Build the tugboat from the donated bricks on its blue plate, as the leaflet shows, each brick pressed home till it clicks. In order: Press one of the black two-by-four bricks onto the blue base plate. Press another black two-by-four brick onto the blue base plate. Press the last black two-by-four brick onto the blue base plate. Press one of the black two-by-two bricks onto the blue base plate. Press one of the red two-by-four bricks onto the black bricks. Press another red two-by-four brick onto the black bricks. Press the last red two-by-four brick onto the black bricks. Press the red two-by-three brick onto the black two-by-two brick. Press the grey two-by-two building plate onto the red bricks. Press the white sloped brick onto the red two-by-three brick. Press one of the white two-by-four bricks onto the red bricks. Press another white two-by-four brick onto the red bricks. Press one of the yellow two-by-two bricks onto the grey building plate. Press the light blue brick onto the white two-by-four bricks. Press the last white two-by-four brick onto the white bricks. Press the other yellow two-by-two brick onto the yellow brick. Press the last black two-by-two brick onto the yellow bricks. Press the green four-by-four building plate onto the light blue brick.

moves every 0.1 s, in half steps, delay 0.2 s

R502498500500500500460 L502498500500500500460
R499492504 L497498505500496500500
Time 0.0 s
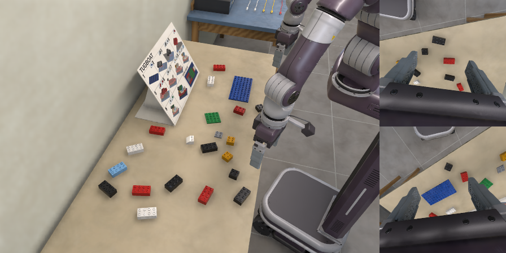C545 R597671521499600500439500420094e638557521 L557668395500600500440499420094e592555419

R496482509 L488500516500492500500
R487470524 L477510530500484500500
R478460538 L462522543500476500500
R466462554 L452534553500470500500
R455470568 L444542562500468500500
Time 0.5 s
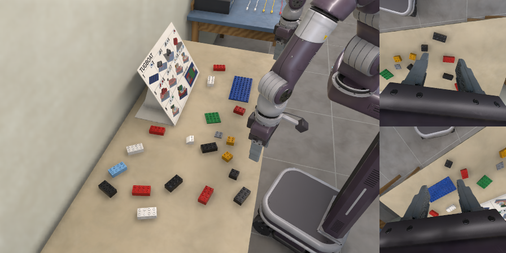C545 R595666525499600500439499420054e639555523 L553670399500600500447500415054e590556421

R452482572 L440550563500466502500
R453492570 L440554563502464502500
R463504560 L444558562502464502500
R474514544 L444560560500466502500
R484516527 L444560560500466502500
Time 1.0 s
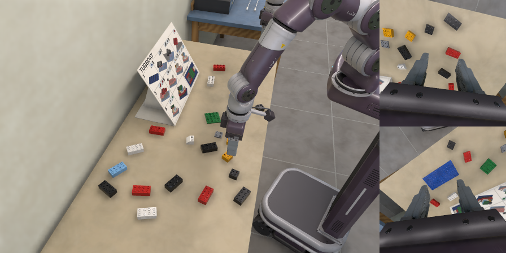C545 R582660542500600499439499420054e636558531 L537683416501600500476500403054e576567427

R493514513 L447562558502466502500
R501510504 L447564558502468502500
L447564558499468504500
L447564558499468504500
L447564556502468502500
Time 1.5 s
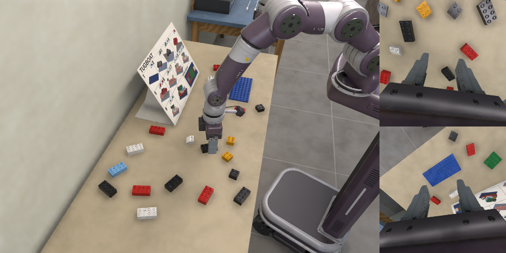C545 R579664547500600500439500420054e632563535 L522701432501600500508500400054e562584436

L448564554502468502500
L450564551499470504500
L460558543499476504500
L471550533502482502500
L481536523502488502500
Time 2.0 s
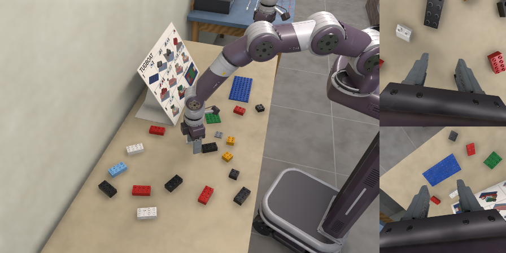C545 R579664547499600500439500420054e632562535 L508719446501600499536499407054e554607446

L492524511502494502500
L497512504
hold
L502498500500500502500
L502498500
